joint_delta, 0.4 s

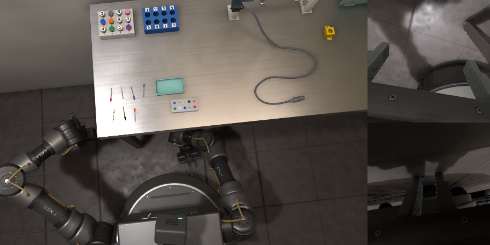R joints 64 -5 -131 58 -73 38 142, 295 -120 15, -75 -13 -64, 17 -99 0, 20. L joints 127 42 -127 114 -71 24 161, 464 331 388, -7 -1 -100, 8 -100 0, 110. Torso joints 85. Camera 271 -53 1744, 17 -3 -99, -11 -99 1

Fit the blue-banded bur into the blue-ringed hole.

R502516503514500490498501
